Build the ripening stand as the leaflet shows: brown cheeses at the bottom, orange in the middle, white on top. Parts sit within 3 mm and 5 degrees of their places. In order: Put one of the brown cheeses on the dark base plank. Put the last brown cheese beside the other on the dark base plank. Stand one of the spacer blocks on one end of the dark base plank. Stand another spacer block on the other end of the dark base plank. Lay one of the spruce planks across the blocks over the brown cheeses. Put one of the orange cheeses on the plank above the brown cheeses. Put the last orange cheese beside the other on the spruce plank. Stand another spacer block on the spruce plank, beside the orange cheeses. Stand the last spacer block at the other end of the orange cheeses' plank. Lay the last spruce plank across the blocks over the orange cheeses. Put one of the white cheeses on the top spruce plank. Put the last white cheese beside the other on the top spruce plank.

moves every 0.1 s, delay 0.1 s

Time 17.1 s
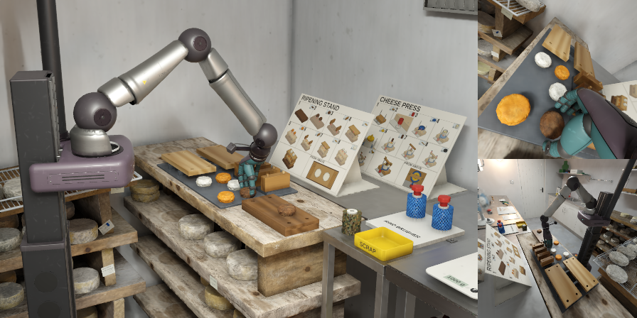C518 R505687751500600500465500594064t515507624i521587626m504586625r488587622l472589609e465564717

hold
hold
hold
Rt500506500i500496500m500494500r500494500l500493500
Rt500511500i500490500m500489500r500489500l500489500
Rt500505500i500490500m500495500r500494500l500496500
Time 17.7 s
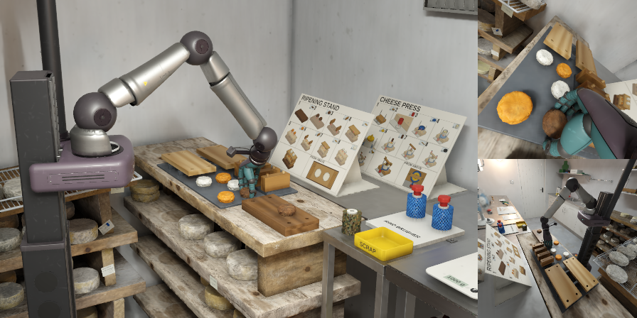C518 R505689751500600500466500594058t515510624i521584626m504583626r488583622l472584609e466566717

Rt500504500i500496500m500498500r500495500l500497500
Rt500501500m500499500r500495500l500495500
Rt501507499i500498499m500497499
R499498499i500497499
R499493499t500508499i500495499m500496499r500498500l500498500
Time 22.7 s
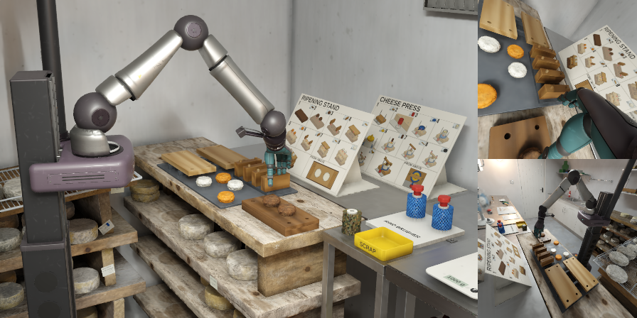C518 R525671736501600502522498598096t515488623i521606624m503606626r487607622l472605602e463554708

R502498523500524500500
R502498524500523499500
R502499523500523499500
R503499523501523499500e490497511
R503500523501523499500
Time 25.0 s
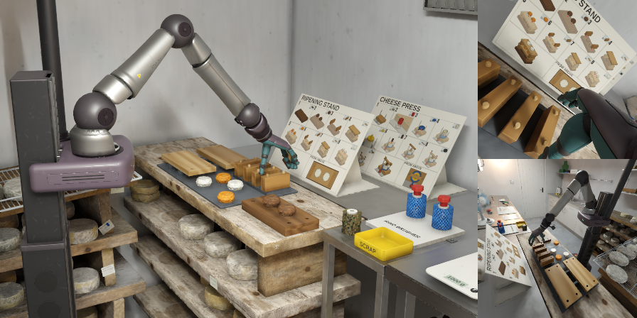C518 R529673764503600502585496553096t515488623i521606624m503606626r487607622l472605602e453555724

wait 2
Rt500499500i500502500
Rt500494497i500508496m500505497r500502499
Rt500486492i500514492m501511493r500508495l499504497
Rt502481488i500519487m501520487r500514490l499509494
Rt504483487i500519486m500519487r500516489l498516486
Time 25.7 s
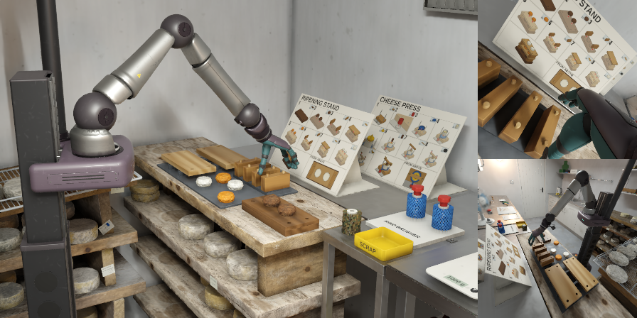C518 R529674764503600502585496553096t515480619i521611622m504611622r487610620l472605602e452555724

Rt500490491r500515488l498517484
Rt501495495i500506494m500505495r500510492
Rt497499498
Rt498499499r500502498l499504496
R499504499t499507507i500486511m500488510r500488510l502489510
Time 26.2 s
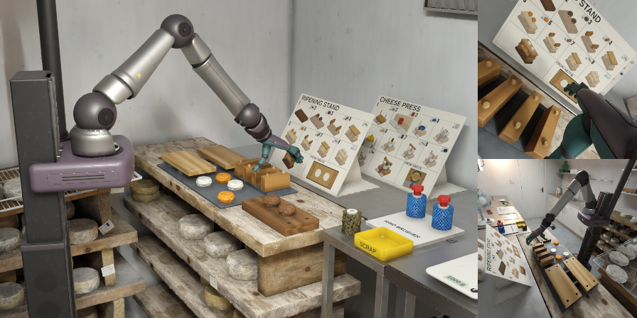C518 R529673764503600502585496553096t517464607i521630608m504630609r487630605l470622587e452555724

R499512499t500512510i500487511m500488510r500488510l502489511
R499519499500501500500i500486509m500487509r500487509
R499520499t500509505i500493504m500494504l500497503
R500515498m500496503r500496503
R500508498500500500500t500504502
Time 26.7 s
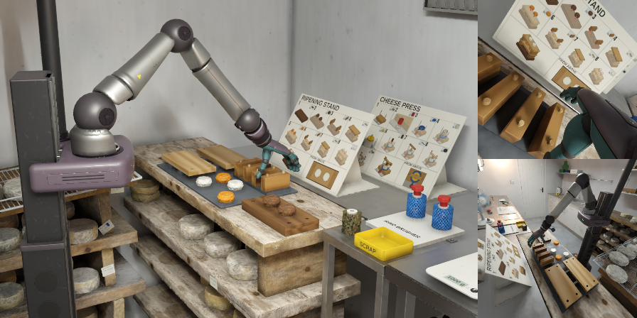C518 R529679765503600502585497553096t515476616i521614619m504616620r487616616l472612597e452560729

Rt500501501i500496502m500497501r500499501
Rt500495497i500500499m500499500
Rt500499500i500501500
Rt500508503i500497501m500498501
Rt492503501i500494503m500491504
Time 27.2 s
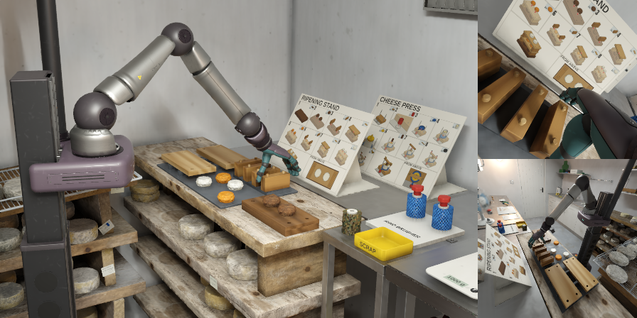C518 R529681764503600502585497553096t515477617i521613620m504613621r487614618l472612597e452562731

Rt489504501i500486504m500486502
Rt493512504i500486504m500486502
Rt498512504i500487503m500486501
Rt502515504i500487502m500488501
Rt503516504i500486502m499486500
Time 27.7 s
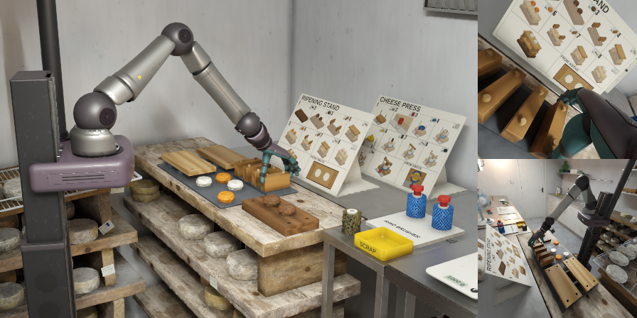C518 R529681764503600502585497553096t506485621i521599625m504599625r487614618l472612597e452562731

Rt502517504
Rm500489499
Rt499517503
hold
Rt499515503m500488500
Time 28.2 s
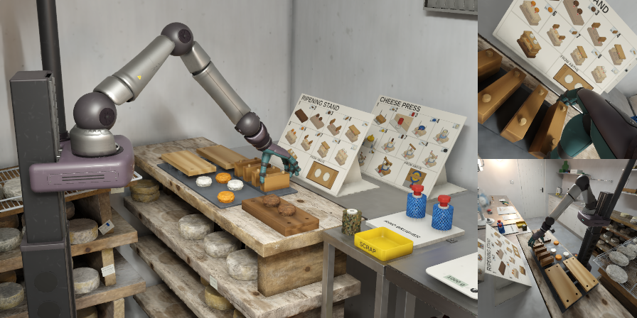C518 R529681764503600502585497553096t508487621i522599625m504598625r487614618l472612597e452562731

hold
hold
R499495499
R499488499
R499479499e505482480
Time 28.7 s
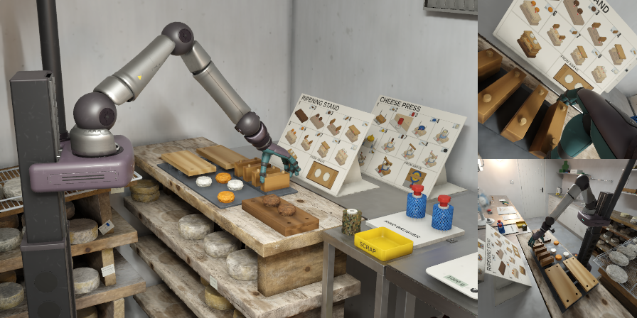C518 R529680764502600502585497553096t507487621i522599625m504598625r487614618l472612597e452561730

R500471495e504477474
R502469481e501475475
R505471464e499476476
R507476448e500478475
R508480438e502481474
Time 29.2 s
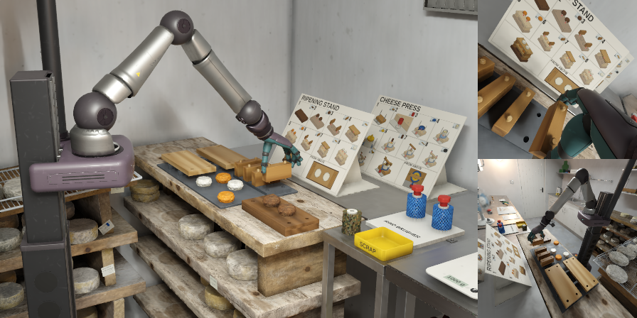C518 R530669758503600502585496553096t507487621i522599625m504598625r487614618l472612597e453552721

R509484432e504484473
R509486430
R510489429e509489467
R510491429e511492466
R510494429
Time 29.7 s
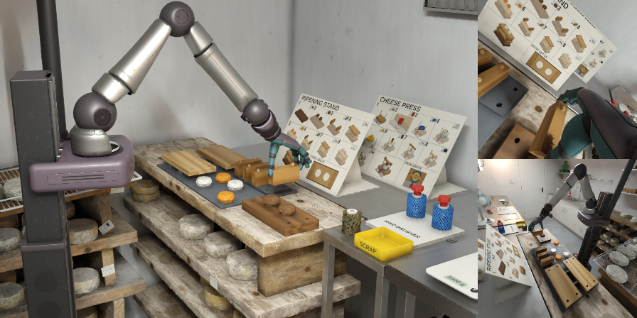C518 R535663730503600502585496553096t507487621i522599625m504598625r487614618l472612597e454545709

R510497429
R510501429
R510506430
R509514436
R508522444
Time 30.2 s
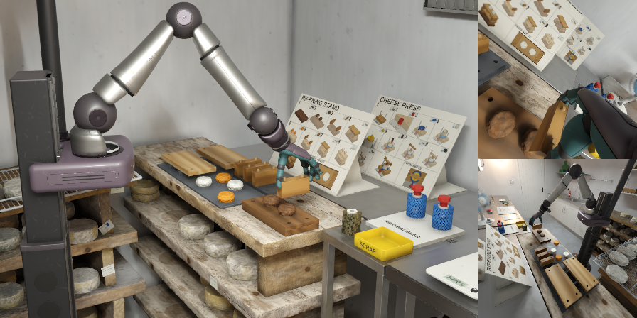C518 R540663701503600502585497553096t507487621i522599625m504598625r487614618l472612597e460545696

R505527461
R503526476
R500518489
R499509496
hold
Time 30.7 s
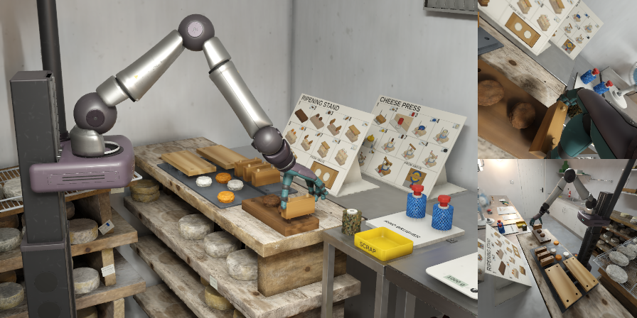C518 R542673687503600502585497553096t507487621i522599625m504598625r487614618l472612597e469552689

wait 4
R500499500
hold
hold
R499499500
hold
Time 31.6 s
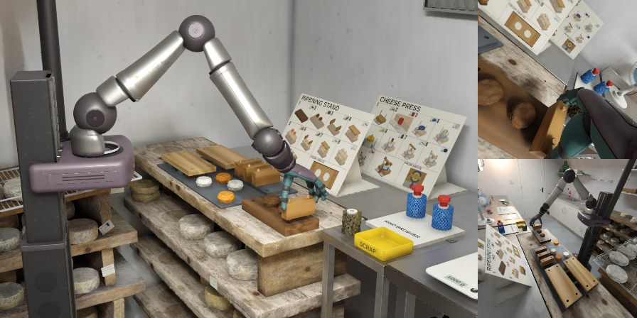C518 R542674688503600502585497553096t507487621i522599625m504598625r487614618l472612597e469553689

hold
R499502499
R499504499
R499506499500500501500
R499505499
R499505499
R499505499
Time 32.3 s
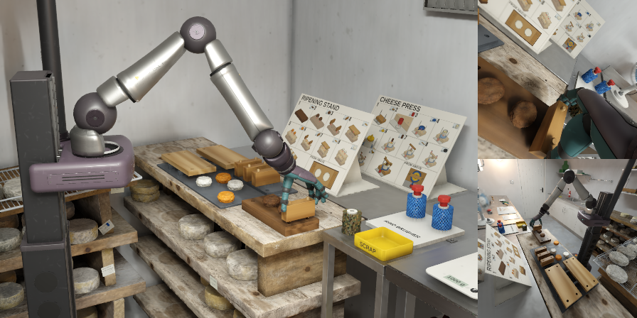C518 R542675688502600502585497553096t507487621i522599625m504598625r487614618l472612597e470554689

R499505499
R499505499
hold
hold
R499500500
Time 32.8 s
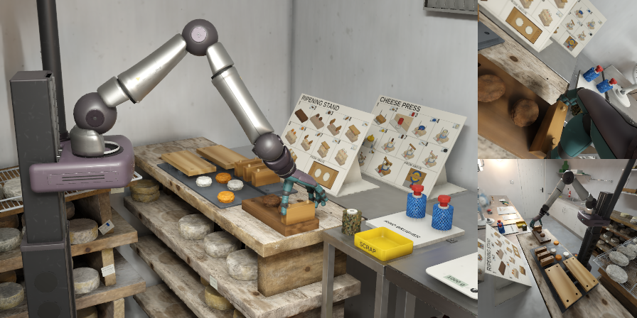C518 R542678687502600502585497553096t507487621i522599625m504598625r487614618l472612597e471556689

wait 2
Rt500507501i500493501m500493500
R499498499t501500500i500499500m500499500
R499494499t500498499i500502500m500502500r500502498l500502498
R499488499t500496499i500504500m500504500r500505497l500504496
R499480500t501494498i500508498m500511498r500510493l501505495
R498475502t505491496i499512495m500514496r500508494l500504496
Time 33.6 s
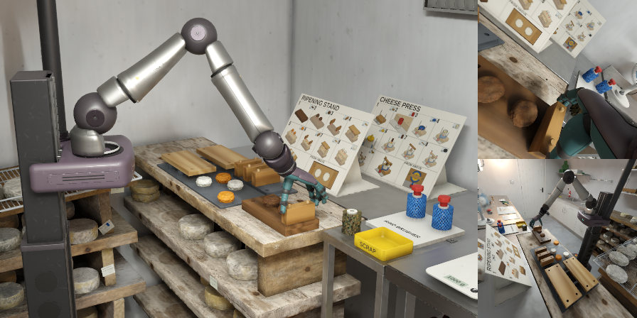C518 R542676687502600502585497553096t507484620i522604624m504602625r487618615l472612596e471555689

R495477515t506495498i499509496m500510497
R492483531t505500499m500504498r500498501l499500500
R489489549t503502501i500501499r500494505l499499501
R486494559t501502501r500493506
R485497564r500493505
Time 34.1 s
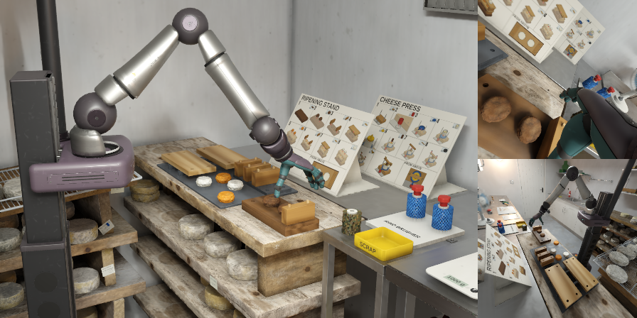C518 R539668699502600502585497553096t515479618i521614620m504614621r487620614l472611597e465549693

R484499565l499500500
R484500565500500499500
R484501565t501500500
R484502565e487503530
R484502565e487505530
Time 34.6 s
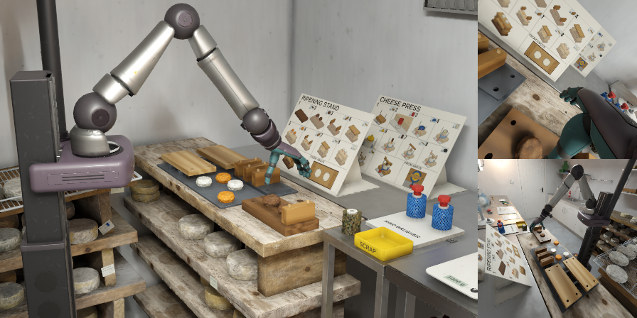C518 R533668726503600502585497552096t515480619i521614620m504614621r487614617l472610598e458546704

R484502565e487506530
R484503565
R484504565
R484505564
R485505562
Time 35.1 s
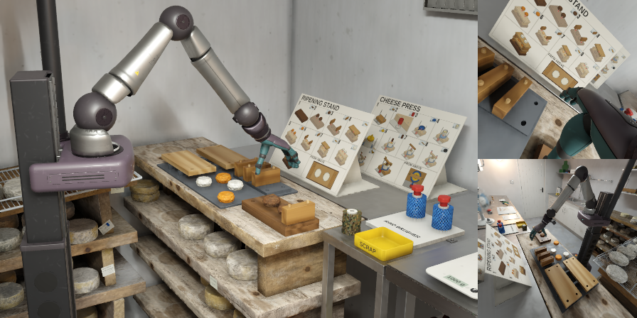C518 R527670754503600502585497552096t515480619i521614620m504614621r487614617l472610598e453549716

R486505558
R488507549
R490507538
R493505523
R496502511
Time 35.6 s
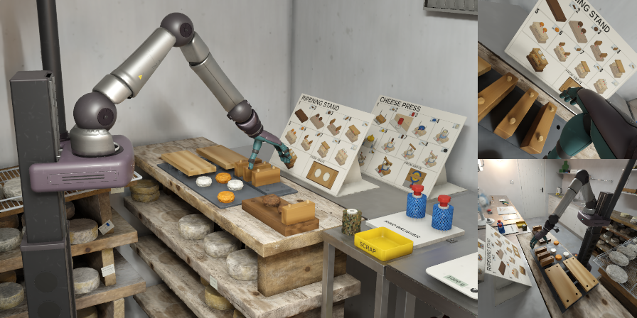C518 R521673776503600501585497552096t515480619i521614620m504614621r487614617l472610598e453554723

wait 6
R499499498
hold
hold
hold
R499508498
R499516498
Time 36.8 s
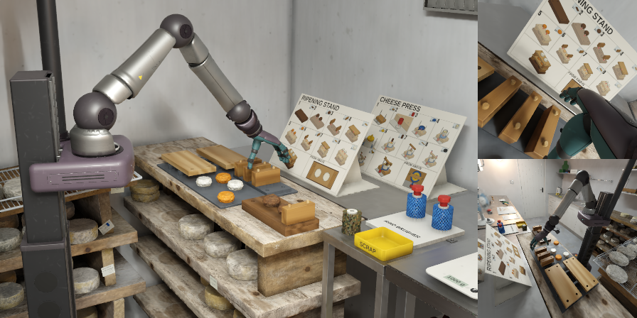C518 R521673777503600502585497552096t515480619i521614620m504614621r487614617l472610598e452555725

R499521498
R500518499
R500511498
hold
hold
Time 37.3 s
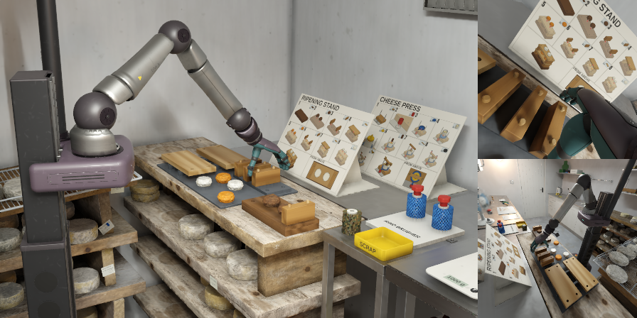C518 R521680777502600502585497552096t515480619i521614620m504614621r487614617l472610598e450561732

R499500499
hold
hold
Rt499503502i500487504m500489503
Rt500514506i500486505m499486503
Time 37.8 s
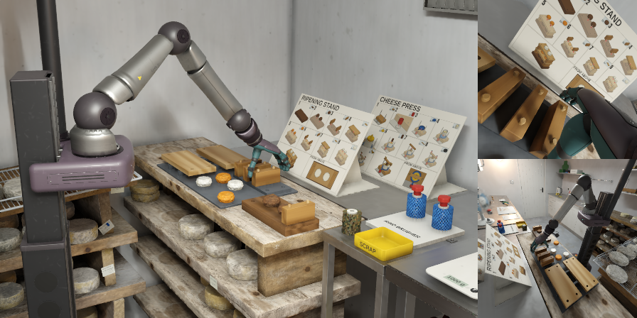C518 R521681777503600502585497552096t515480619i521613620m504614621r487614617l472610598e449561732

Rt501513504i500486504m499486502
Rt503516503i500486502m500488501
R499499499t503515502i500486502m500488501
Rt503521502m501488501
Rt502529502m500487500
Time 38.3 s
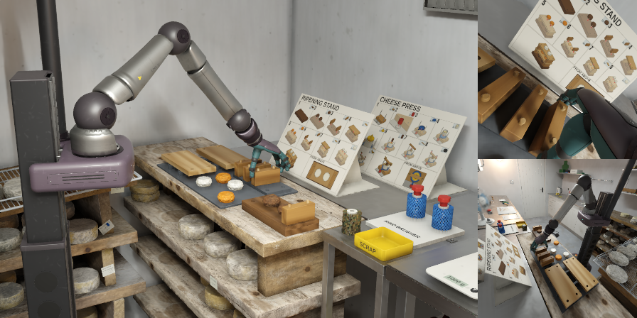C518 R521681777503600502585497552095t518488622i521599624m504598624r487614617l472610598e449561733

Ri500488502m500486499
Rt500526502i500487502l500502499
Ri500486502m501484500
hold
hold
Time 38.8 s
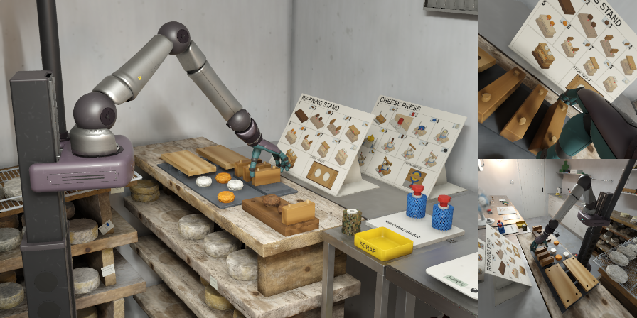C518 R521681777503600502585497553094t519491623i521601624m504600624r487614617l471612597e449561733

R499494499
R499488499
R499478499
R499472496
R497473481
R494478463e484478493
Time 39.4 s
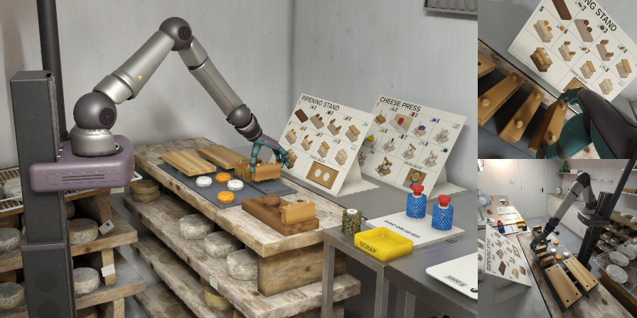C518 R521675777503600502585497552094t520492623i521602623m504601624r487614617l471612597e451557727

R492486447e472483508
R490493437e472489514
R491498432500500500500e481494510
R492501431
R493504434
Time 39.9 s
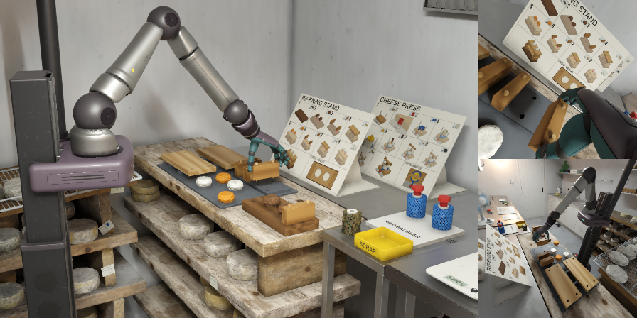C518 R519670757503600502585497553095t521494624i521604623m504603624r487614617l471612597e442550728

R493505439
R494507451
R495509463
R496507478
hold
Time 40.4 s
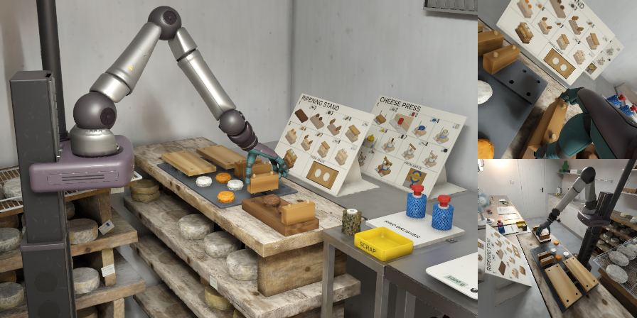C518 R517672734503600502585496553095t521494624i521604623m504602624r487614617l471612597e444550727

hold
hold
hold
R498500497499497499500
R497501495497495498500
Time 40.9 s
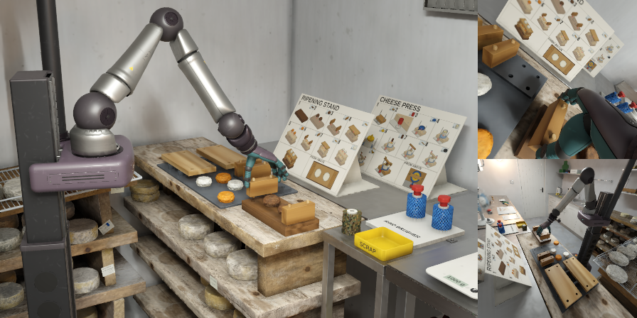C518 R516674731503600502585497553095t521494624i521604623m504602624r487614617l471612597e445551727

R497503495497495498500e498507508
R497505497
R498506498
R499506499
R500505499
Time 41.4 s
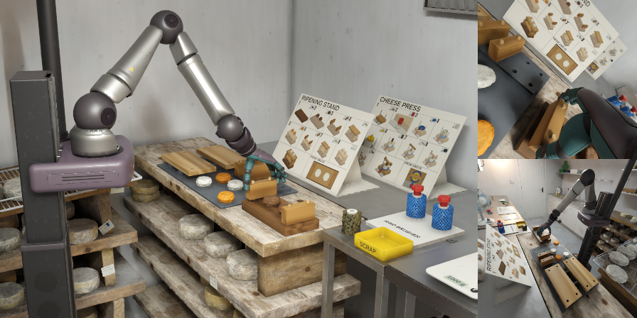C518 R515676730505600499582497557095t521494624i521604623m504602624r487614617l471612597e444553729

R500504499
R499505499
R499505499
hold
R499501499
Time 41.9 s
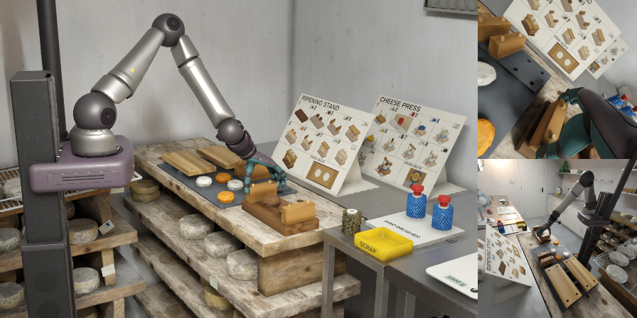C518 R516678730505600499582497557095t521494624i521604623m504602624r487614617l471612597e445555730

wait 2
R499500499t499511501i500491502m500490501
R499499499t500499500i500500501m500499500
R499494499t500498500i500502500m500502500r500502498l500502498
R499488499t500496500i500503500m500503500r500505497l500504496
R499480498t499493499i500507498m500509498r500511492l499508492
R497476500t497486493i500514492m500514493r500513490l498511489
R490478512t496486493i500509494m500511494r500510492l498508492
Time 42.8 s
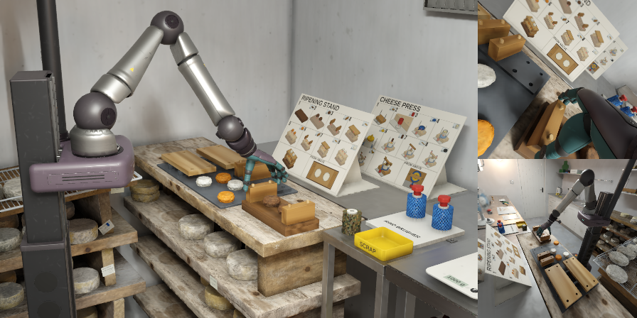C518 R515675730505600499582497557096t521488623i521610622m504608624r487620614l471616593e444552729

R480485527t495492495i500504497m500505497r500502498l500503497e475486504
R470492541t497498498i500499500r500496503l501497503e468491514
R464497549r500493506l502494506e463496520
R462500552501500500500r500493506l501494506e462499521
R461502553r500494505e461502522
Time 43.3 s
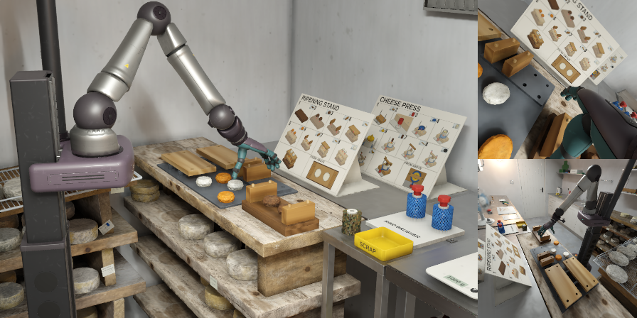C518 R507669742505600499582497557096t515475616i521618617m504618618r487625610l471620589e434546730

R460503553501501501500l501497503e461504521
R460503554l501498502
R460504554
R460504554501500500500
R460505554501500500500
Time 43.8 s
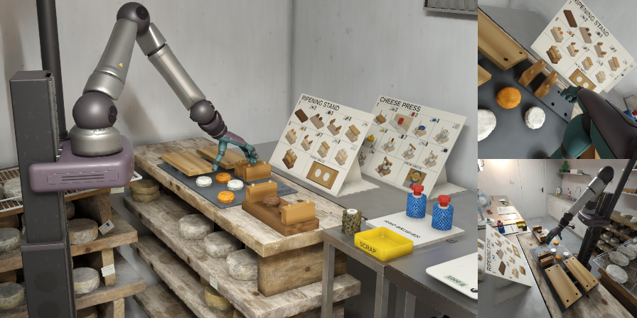C518 R491671765504600500583497556096t515476617i521617617m504618618r487619615l472615594e418548739

R461505554
R461506554501501500500
R460506553
R460506554
R460506554501500500500
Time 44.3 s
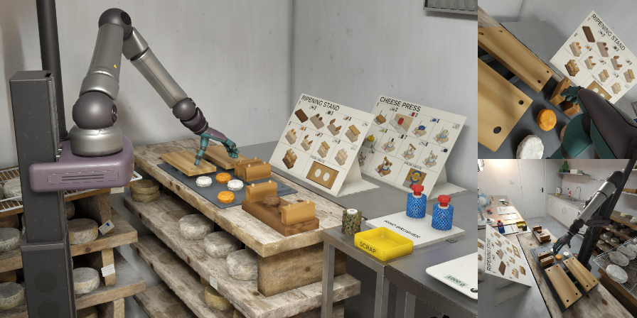C518 R474673788504600501583496555096t515476616i521617617m504618618r487619615l472615594e403553745

R461507554501500501500
R461507553
R462508551
R464508548501500500500e485522511
R470509541
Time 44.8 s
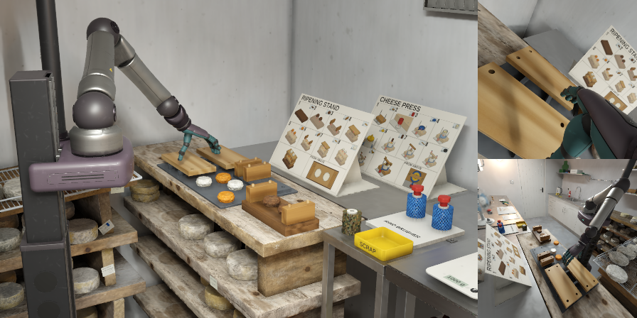C518 R458676811503600501583497555096t515476616i521617617m504618618r487619615l472615594e393561749

R476509532
R486506519
hold
hold
hold
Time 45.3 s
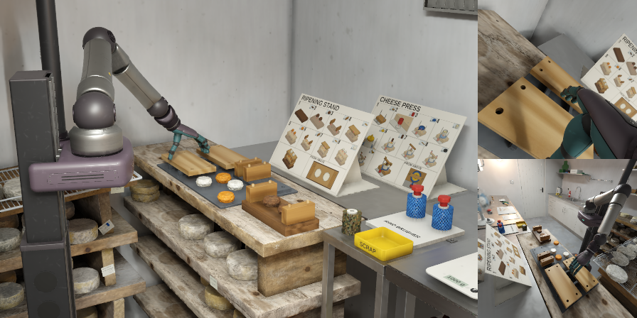C518 R449680824503600502583496555096t515476616i521617617m504618618r487619615l472615594e389567753

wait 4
R500499499
hold
hold
R501507499
R501514499
R501519499
R500517499
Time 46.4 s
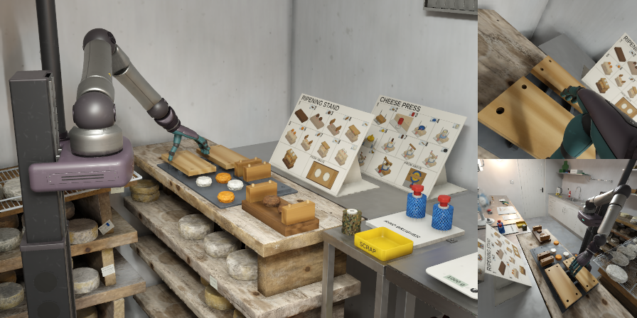C518 R449682824503600502583496555096t515476616i521617617m504618618r487619615l472615594e389569753

R500511498
R500505498
hold
hold
Rt492499500i500495504m500495505r500494504
Rt490506503i500487505m500488504r499486505
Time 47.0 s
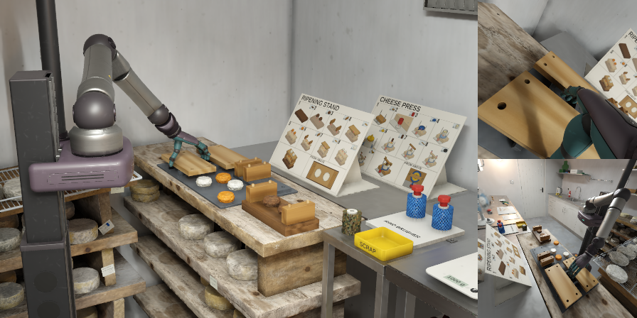C518 R449686824503600502583496555096t515476616i521617617m504618618r487619615l472615594e389573755

Rt490515506i500486505m500486503r499486505
Rt496515505i500486504m500486502r500486504
Rt499522505i500486503m500488502r501486502
Rt500526506m500487501r500486502
Rt502533506m499486500r500486502
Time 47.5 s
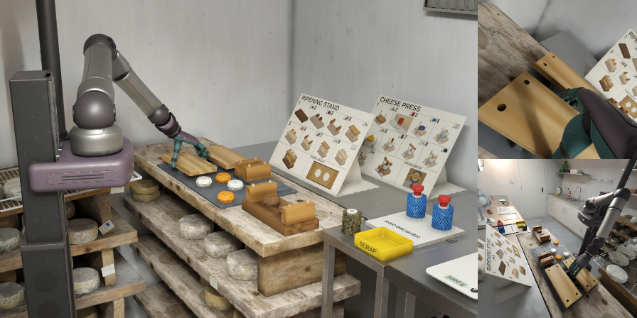C518 R449686824503600502583496555096t505481619i522605623m504604623r487603621l472615594e389573755

Rt504535506m499486500r500486502
hold
Rt501533505i500486503m500485501r501485502
hold
hold
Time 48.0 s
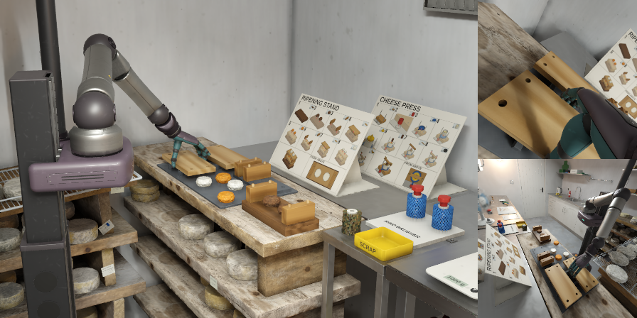C518 R449686824503600502583496555096t510484621i521606622m503604623r486603621l472615594e389572755

R499494499
R501488497
R507483489
R515481477
R524480463
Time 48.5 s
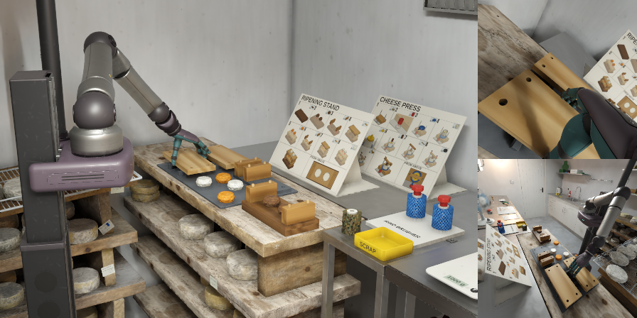C518 R450684823503600502583496555096t511484621i521607622m503605623r486603621l472615594e389570754

R532481452500501500500
R536482446
R538483443
R538484442
R539485441
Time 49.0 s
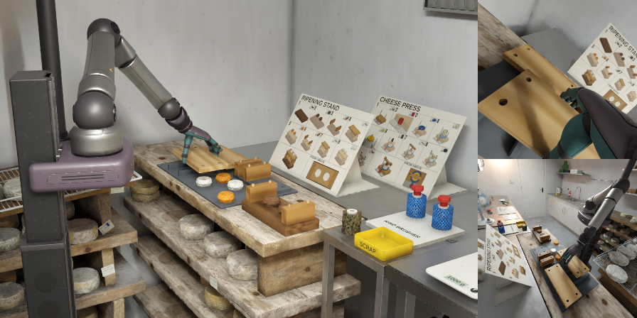C518 R463677805503600502584496555096t511484621i521607622m503605623r486603621l472615594e395559749

R539486441
R539486441
R538487441e534481482
R538487441e535483480
R538488441
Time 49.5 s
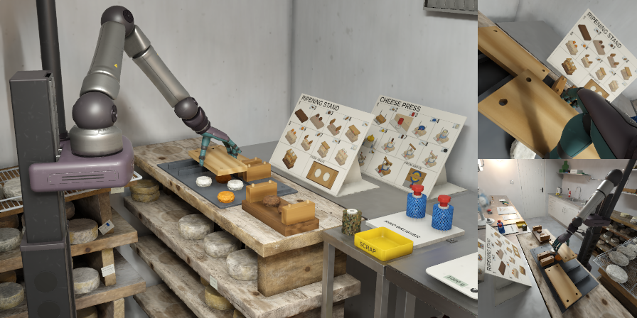C518 R480671780503600502584496555096t511484621i521607622m503605623r486603621l472615594e408549742

R538488441
R538489441
R538490441e541488473
R539490441e540491471
R539491440e539493470
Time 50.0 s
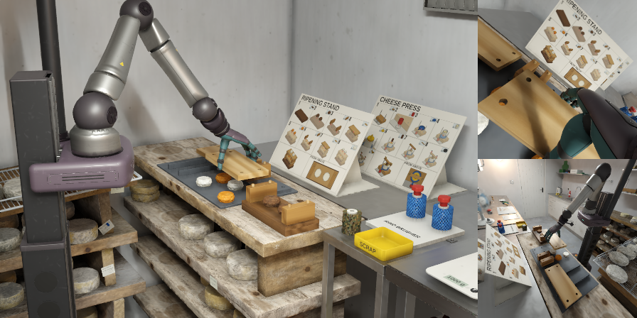C518 R496667756503600502584496555096t511484621i521607622m503605623r486603621l472615594e424543732

R539492440e538495469
R539493440e537498470
R539495440e537502472
R538497441e536505474
R536500444e535510478
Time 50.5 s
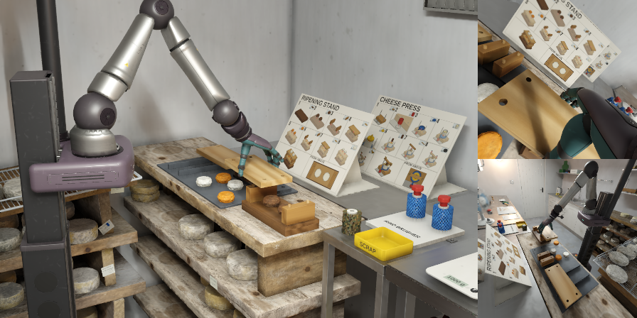C518 R513664731503600502584496555096t511484621i521607622m503605623r486603621l472615594e441541719

R533504448
R526509459
R518513470
R509510483
hold
